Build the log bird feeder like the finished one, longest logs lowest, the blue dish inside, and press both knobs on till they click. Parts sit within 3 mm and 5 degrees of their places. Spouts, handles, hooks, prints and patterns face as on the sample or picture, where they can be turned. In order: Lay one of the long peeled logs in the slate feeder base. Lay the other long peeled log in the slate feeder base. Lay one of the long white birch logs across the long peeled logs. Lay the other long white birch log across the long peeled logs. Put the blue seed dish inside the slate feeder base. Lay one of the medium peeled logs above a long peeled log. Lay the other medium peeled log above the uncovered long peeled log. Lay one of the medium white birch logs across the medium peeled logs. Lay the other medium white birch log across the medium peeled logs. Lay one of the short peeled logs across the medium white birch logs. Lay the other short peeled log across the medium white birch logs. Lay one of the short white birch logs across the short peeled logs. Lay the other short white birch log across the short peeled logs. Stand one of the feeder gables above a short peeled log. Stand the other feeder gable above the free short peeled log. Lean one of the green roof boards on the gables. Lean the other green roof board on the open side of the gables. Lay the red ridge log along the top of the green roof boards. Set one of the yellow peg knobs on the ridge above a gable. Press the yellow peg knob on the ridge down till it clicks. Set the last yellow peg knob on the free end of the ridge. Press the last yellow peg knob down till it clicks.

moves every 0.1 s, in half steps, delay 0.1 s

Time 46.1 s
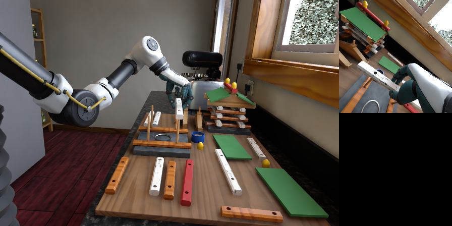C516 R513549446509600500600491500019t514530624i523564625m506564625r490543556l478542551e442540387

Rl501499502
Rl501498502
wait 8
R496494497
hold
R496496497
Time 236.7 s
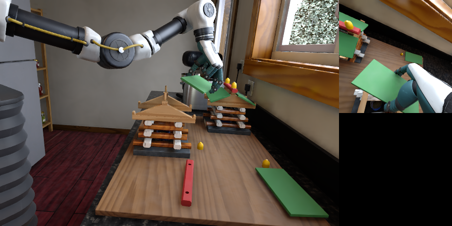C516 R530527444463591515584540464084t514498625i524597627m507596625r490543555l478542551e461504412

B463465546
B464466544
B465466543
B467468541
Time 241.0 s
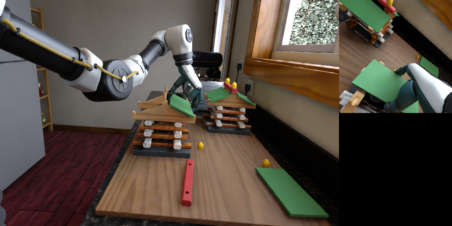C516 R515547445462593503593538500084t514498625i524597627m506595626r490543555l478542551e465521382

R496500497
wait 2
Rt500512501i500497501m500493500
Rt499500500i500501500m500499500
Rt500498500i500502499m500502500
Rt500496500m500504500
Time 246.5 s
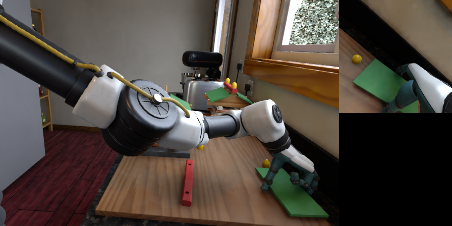C516 R585583378502600500600498504096t515489623i523605624m506606626r490540566l479539559e490526334

hold
hold
R496494497
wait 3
Rt500504501i500492501m500496499
hold
Rt500505501i500493501m500496500
Rt500506500i500495500m500494500
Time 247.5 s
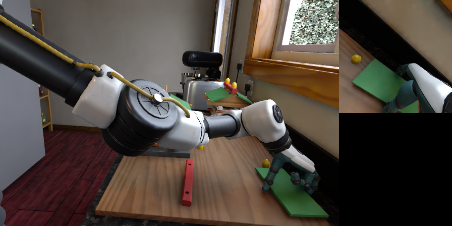C516 R585583378502600500600498504094t515492624i523598625m506602625r490540566l479539559e490526334

Ri500495500
Rt499500500i500501500m500495500
Ri500501500m500495500
Rm500495500
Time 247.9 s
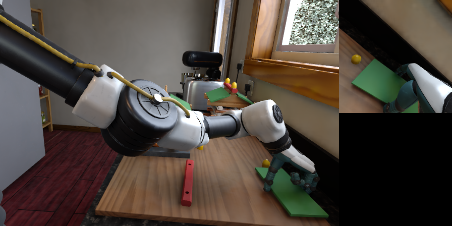C516 R585583378502600500600498504087t515494624i524595625m506597625r490540566l479539559e490526334

Rt500503500i500499500m501500500
Rt500513502i500495501m500497500r500500499l500500499
Rt501522502i500491501m500493500r500500497l501500497
Rt501526501i499488501m500487499
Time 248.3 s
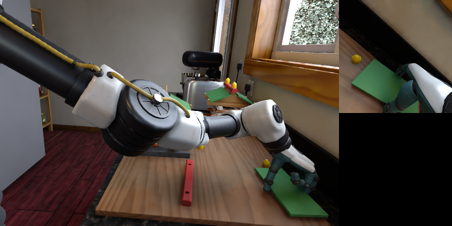C516 R585583378502600500600498504085t515495624i524596625m506596625r490540566l479539559e490526334

R496488497t501524501i499488501r500500497l501501497
R495476498i499487501m500486499r500500497l501501497
R492462502
R485456505501500497500r500500497l500500498
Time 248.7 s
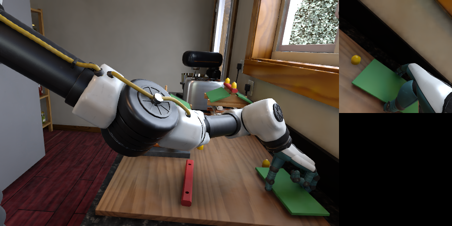C516 R585582378502600500600498504083t515498625i524595626m506595625r490540562l479540556e491526333

R473450514r500500497l500500498
R457444522500500496500
R441432534501500493500
R426422544500502491500r499501498l500501499
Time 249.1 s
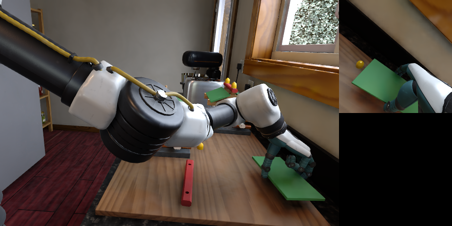C516 R581573381504600500600496504083t515498625i524595626m506595625r491540559l479540553e493524325

R416418552500502491500
R410414557500500491500
R408418558500500491500r500501499l500501499
R409418560502500490500
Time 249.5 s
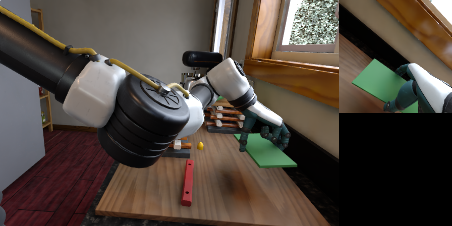C516 R566558391511599500599489503083t515498625i524595626m506595625r490541557l479541552e494522320

R407420561501502488500
R406420562499502489500t500523501r500502499
R404424562499500489500
R403428565499500489500
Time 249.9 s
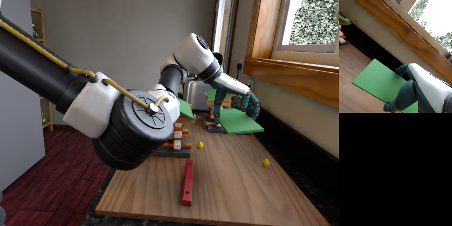C516 R548542402519598501598481502083t515498625i524595626m506595625r490542556l478542551e487531331

R403432565499500489500
R400434564501502488500
R399438565501502488500
R397444566500500487500
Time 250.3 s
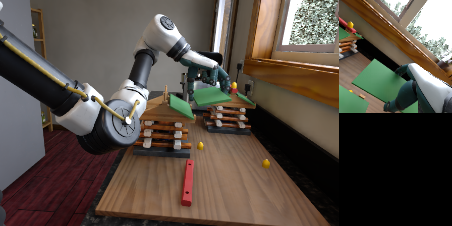C516 R530529415526597501597474502083t515498625i524595626m506595625r490543556l478542551e471539356

R395452567500500487500
R391460567500502487500
R389476568500502487500
R391498569500500487500
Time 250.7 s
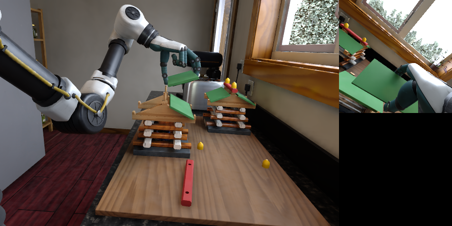C516 R509520429534594501594466501083t515498625i524595626m506595625r490543556l478542551e448539376

R401532562501500488500
R420566550502500490500
R443588534501500493500
R467592519
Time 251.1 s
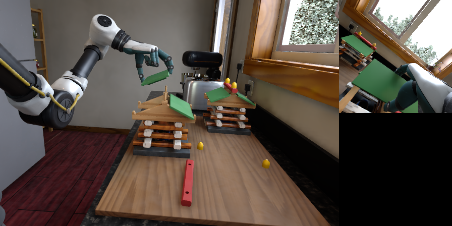C516 R490525442542591500591458501083t515498625i524595626m506595625r490543556l478542551e427540381

R486576507
R494554501
R496530500
hold
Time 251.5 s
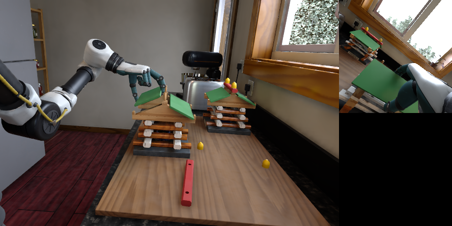C516 R486541444544590501590456500083t515498625i524595626m506595625r490543556l478542551e422545376

hold
hold
hold
hold
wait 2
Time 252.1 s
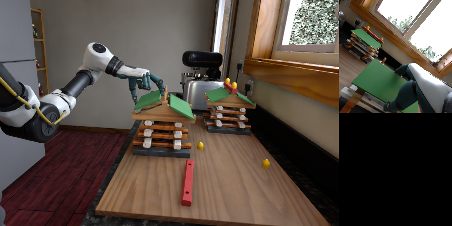C516 R486543445543590501590457501083t515498625i524595626m506595625r490543556l478542551e422546375

R497508499502502499500
R497518499503502501500
R497522499
R499516498
R497510499
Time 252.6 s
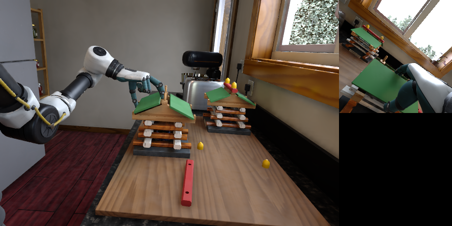C516 R486546445543590501590457499083t515498625i524595626m506595625r490543556l478542551e422547374

hold
hold
hold
hold
hold
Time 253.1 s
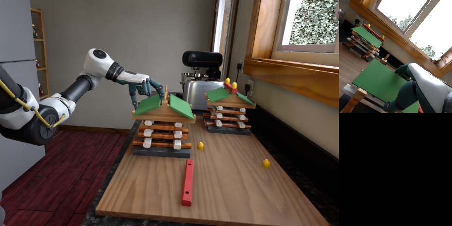C516 R486548445543590501590457499083t515497625i524595626m506595625r490543556l478542551e422547374

R499498498
hold
hold
Ri500488501m499487500
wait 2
Rt500511501i500494501m500493500
Rt501500500i499500500m501500500
Rt500498500i500502500m500502500
Rt500497500i500504500m500504500
Rt500493499i500509499m500510500r500499502l500499501
Rt500493498r500497503l501497503
Rt500496499m500506500r500499505l501498505
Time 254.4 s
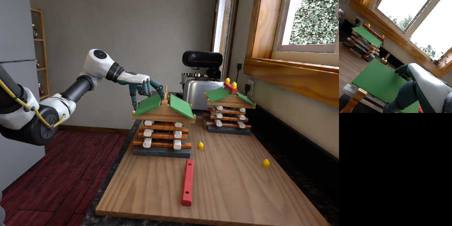C516 R486548445543590501590457499093t515492624i524600625m506600625r490543556l478541551e422547374

Rm500501500r500499503
Rr500501505l500500502
Rr500499505l500500502
hold
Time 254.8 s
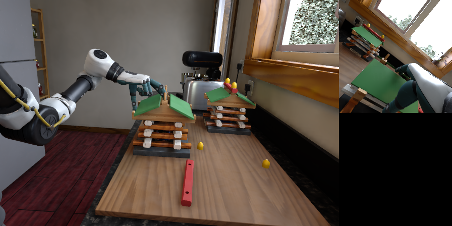C516 R486548445543590501590457499096t515488623i523605624m506606625r490541561l479539556e422547374

Rr500499503l500500502
R497492499l500500502
R496482497
R496472497l501500502
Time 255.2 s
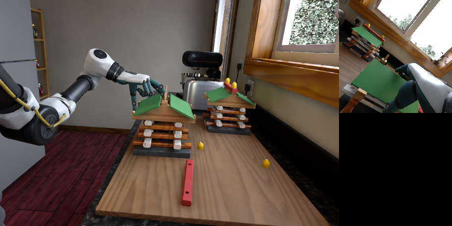C516 R486547445543590501590457499096t515488623i523605624m506606625r490540566l478539558e422547374

R496470497
R497478499
R497486499
hold
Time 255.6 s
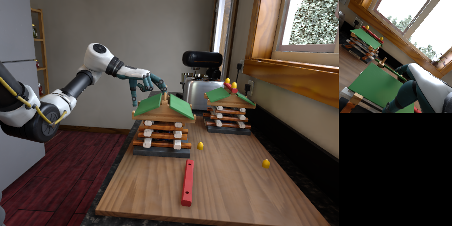C516 R486543445543590501590457499096t515488623i523605624m506606625r490540566l479539560e422546375

hold
hold
R498482496t500511501i500485501m500488500
R500462496498498501500
R506436495491494505500t500514501i500487500m500488500
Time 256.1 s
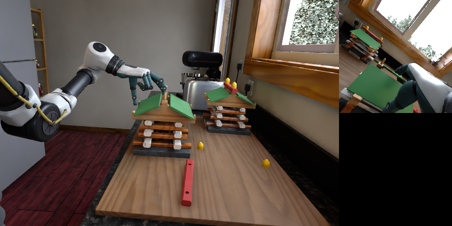C516 R486541445543590501590457499089t515494624i523596626m506599625r490540566l479539560e422545376

R515424490483490511500t500511500i500490500m500488500
R528428481472482519500t500512500i500489500m500488500
R537448472460474527500t500512500i500488500m500488500
R541470466455468530500t500511500i500489500m500488500
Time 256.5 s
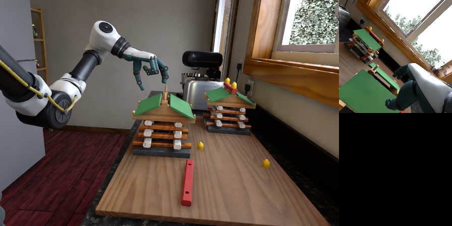C516 R490529442535593492593467514059t515509625i523582626m506584625r490540566l479539560e427540382

R541488461455464530500t500510500i500494500m500488500
R540500459457462531500t500509500i500495500m500495500
R540502459461458529500t500503500i500496500m500495500
R544504468465452524500t500503500m500498500
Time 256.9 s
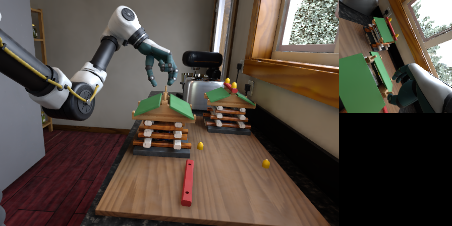C516 R498527434519593469590495542037t515521625i523573626m506573625r490540566l479539560e441534384

R550504475472446521500t500503499m500497499l500500499
R554504479478442518500t501511498i500495499m500494499r500500498l500500498
R553504480482440518500t500501500i501500500m501500500r499500500l500500499
R550508479485440519500i500501500m500501501l500500501
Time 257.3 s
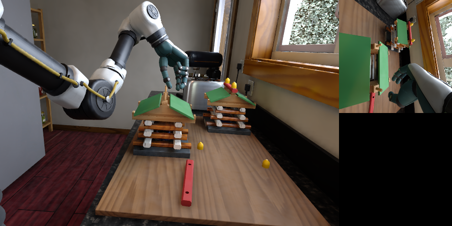C516 R509529429520589459568518571026t516527624i523568625m506568625r490540565l479539559e455532379

R544510475488440520500r500500501l500500501
R534512474490440521500i500501500
R526512471494440523500
R517510467495442525500
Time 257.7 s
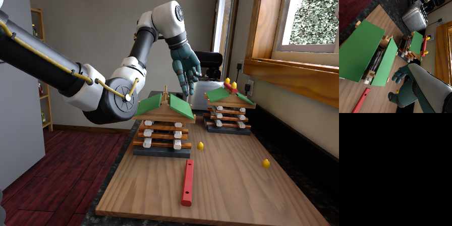C516 R518531424524588460530532590032t515523624i524570625m506570626r490540566l479539560e470530370

R510510459497442529500
R504510451495442530500
R502508443493444530500
R500508435491442531500
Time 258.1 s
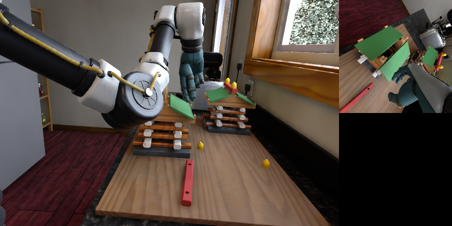C516 R520534416523591466486538592032t515523624i524570625m506570626r490540566l479539560e484525355

R499506428491442531500
R500506426494442528500
R501506423496442527500
R502508425498442526500
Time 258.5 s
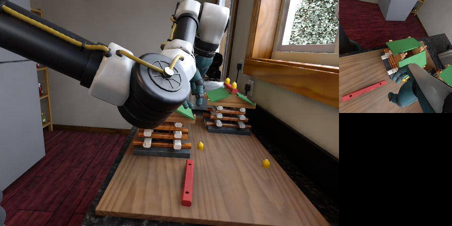C516 R521536402518593469445536575032t515523624i524570625m506570626r490540566l479539560e495517338

R502510429500442527500
R501516432505440527500
R499526437509442527500
R497544450518444527500
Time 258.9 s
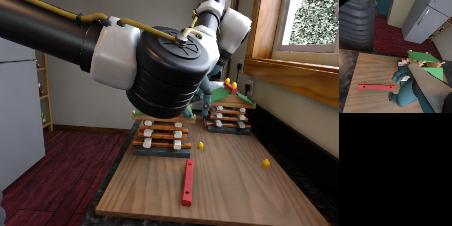C516 R522540389513596477414522546032t515523624i524570625m506570626r490540566l479539560e500507326

R496564466524450526500
R494590480527460522500
R495608489524470517500
R493608495516482510500
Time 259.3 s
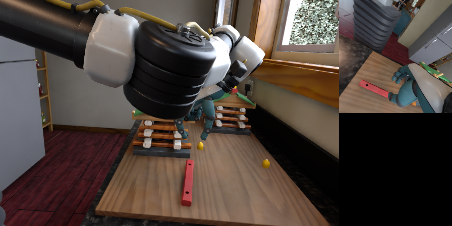C516 R521555383501600495402502519032t515523624i524570625m506570626r490540566l479539560e501505320

R495592498507492505500
R496566500
R497542499
R497520499
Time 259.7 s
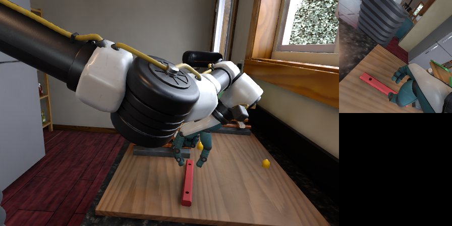C516 R521572383497600500401497513032t515523624i524570625m506570626r490540566l479539560e497516323

hold
hold
hold
R496508502502498499500
R496522502
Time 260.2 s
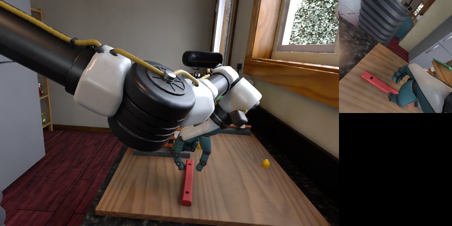C516 R521574383498600500401498513032t515523624i524570625m506570626r490540566l479539560e496518323

R495532503
R496532502
R496528500
R497524499499500498500
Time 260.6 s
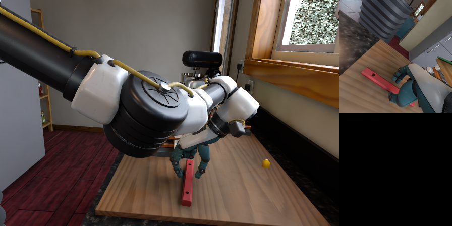C516 R520581384497600501401497512032t515523624i524570625m506570626r490540566l479539560e494522326

R497514499
hold
hold
Rt500505500i500495500m500494500
hold
